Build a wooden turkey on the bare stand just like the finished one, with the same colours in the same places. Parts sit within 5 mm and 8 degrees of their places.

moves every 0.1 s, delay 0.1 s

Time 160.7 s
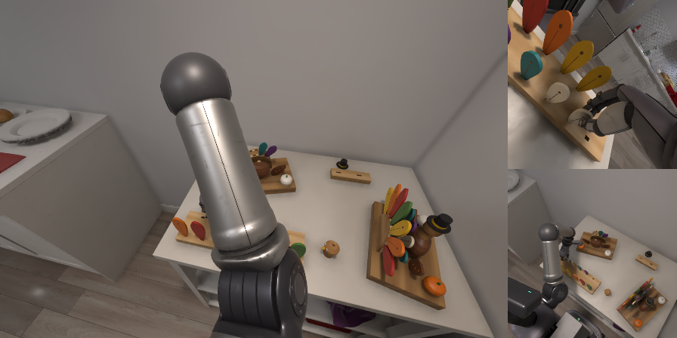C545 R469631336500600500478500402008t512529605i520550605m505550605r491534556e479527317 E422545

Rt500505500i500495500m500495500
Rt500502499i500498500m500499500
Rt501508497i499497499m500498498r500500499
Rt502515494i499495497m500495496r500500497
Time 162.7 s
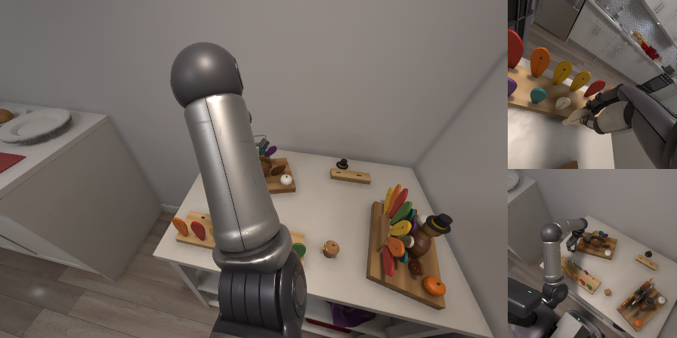C545 R482614348513599488435499424001t513533604i520547605m506547605r491535547e484524316 E422545

R517492516494522495500
R517492516494522495500e506511512
R517493516494522495500
R517494516493522496500
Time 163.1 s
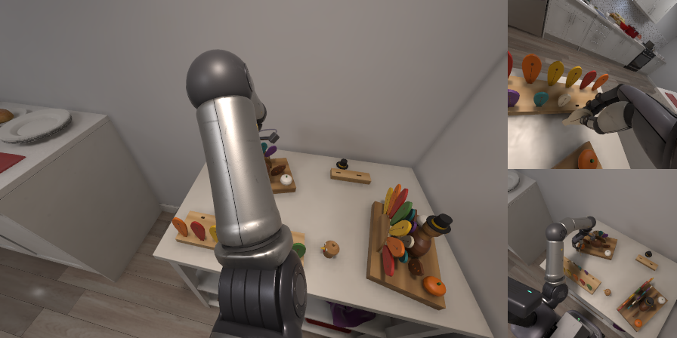C545 R488611354514596477417499444001t513533604i520547605m506547605r491535547e487527320 E422545

R517495516493522497500
R517496516493522497500
R517496515493522497500
R517496515493522498500
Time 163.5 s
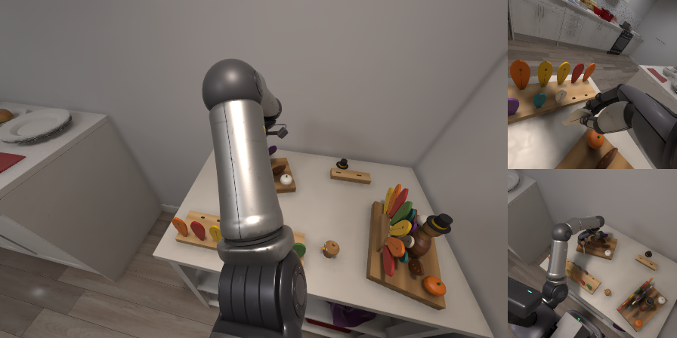C545 R494610359510593466405499469001t513533604i520547605m506547605r491535547e490531324 E422545

R517497515492522499500
R517498515492522499500
R517498515492522499500e514516512
R517498514492522500500
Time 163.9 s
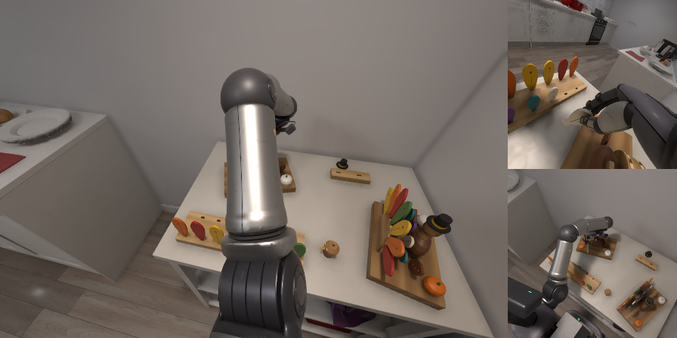C545 R500609365501589455400499495001t513533604i520547605m506547605r491535547e496536328 E422545

R517499514493522501500
R517500514493522501500
R518500515493522502500e512519510
R518500515493522502500e511520510
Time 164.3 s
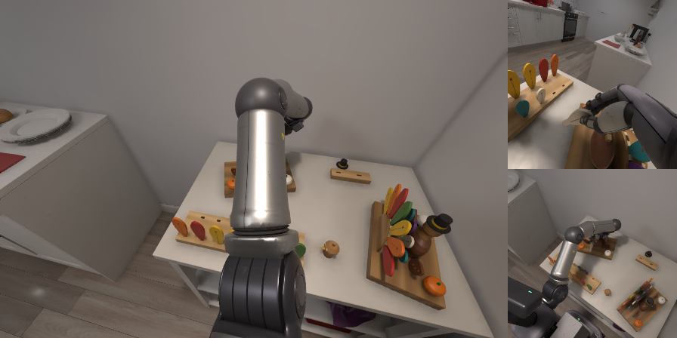C545 R506608370487585448403499522001t513533604i520547605m506547605r491535547e501540331 E422545

R518501515493522503500e512520509
R517501514493522503500
R518502514493522504500
R518502514493522504500e513519506
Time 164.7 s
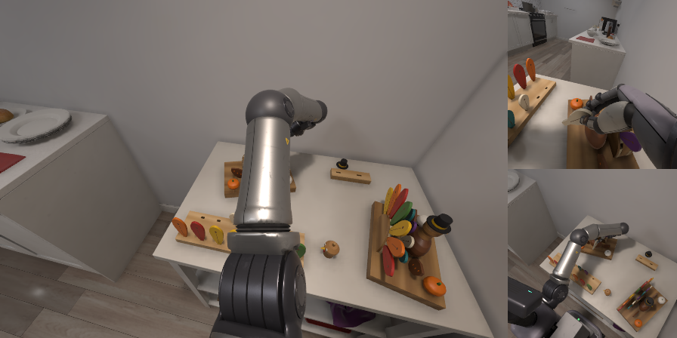C545 R512609375470579447412499548001t513533604i520547605m506547605r491535547e506547334 E422545

R518503515494522505500e512521506
R518504515494522505500e510522506
R518505515495522505500e511522506
R519505514495522505500e509522505
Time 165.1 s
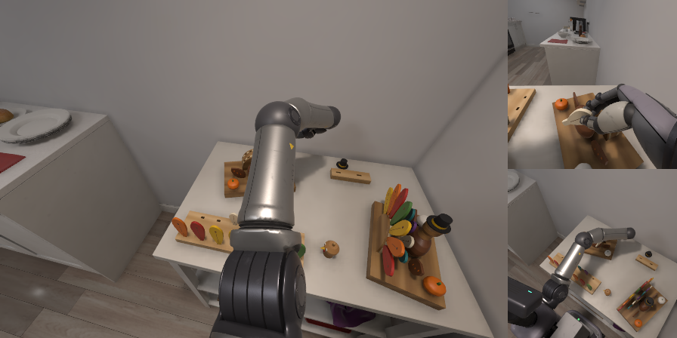C545 R517609381454573450426499567001t513533604i520547605m506547605r491535547e510553336 E422545

R519506515495522506500e510523504
R519507515496522507500e510523503
R519508516496522507500e511522502
R519509516497522507500e510520501
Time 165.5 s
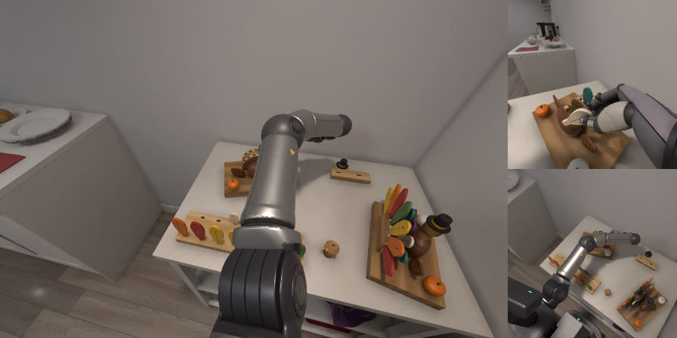C545 R523611387437567461446499584001t513533604i520547605m506547605r491535547e513561338 E422545

R520510517497522507500e510521500
R520511518498522507500e511523501
R519514519498522507500e511522500
R515516519499520507500
